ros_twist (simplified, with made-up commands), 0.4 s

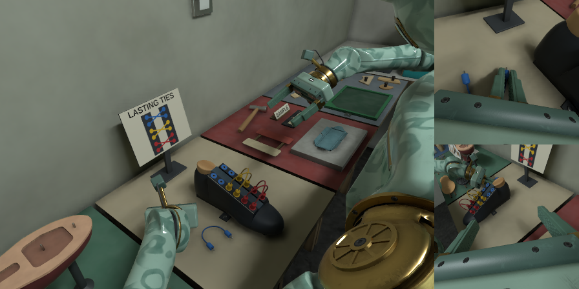R 440 -205 190, 41 75 -52, 87 -49 -2, 110. L 551 114 15, 58 -57 -58, -70 -71 0, 9. Base. Camera 127 432 549, 55 -63 -55, -77 -64 -3

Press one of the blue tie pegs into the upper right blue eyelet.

right_twist: {linear: {x: 0.000, y: 0.000, z: 0.000}, angular: {x: 0.00, y: 0.00, z: 0.00}}
right_gripper: {position: 0.110}
left_twist: {linear: {x: 0.001, y: 0.004, z: 0.106}, angular: {x: 0.11, y: 0.20, z: 0.21}}
left_gripper: {position: 0.000}
cmd_vel: {linear: {x: 0.000, y: 0.000}, angular: {z: 0.000}}
